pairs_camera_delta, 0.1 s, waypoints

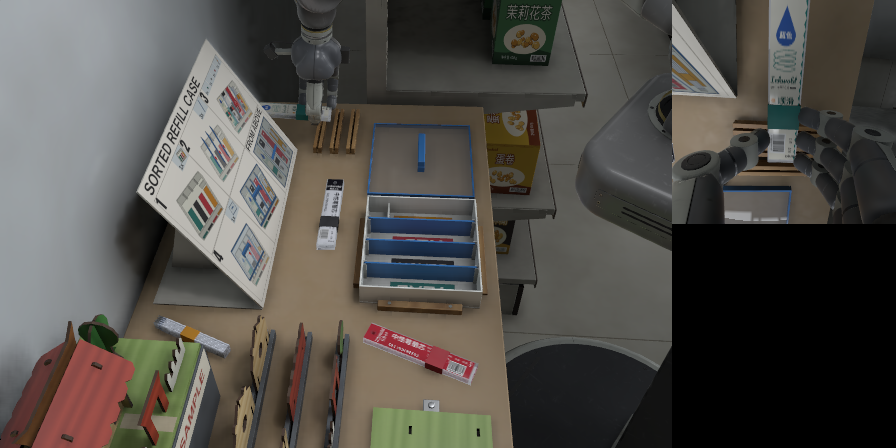R -42 -248 1403, -3 64 76, 7 -76 64, 28, tips 0 -28 175, 30 23 178, 0 23 178, -30 23 178. Base. Camera 894, -4 -70 -71

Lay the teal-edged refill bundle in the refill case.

position x=+49 y=+5 z=-27 rotation rx=+0.4 ry=-0.9 rz=+0.8 grip=-15 thumb thumb_x=+0 thumb_y=+21 thumb_z=-8 index index_x=+0 index_y=-11 index_z=-4 middle middle_x=+0 middle_y=-10 middle_z=-3 ring ring_x=+0 ring_y=-11 ring_z=-3 | base forward=+0 left=+0 turn_left=+0.0
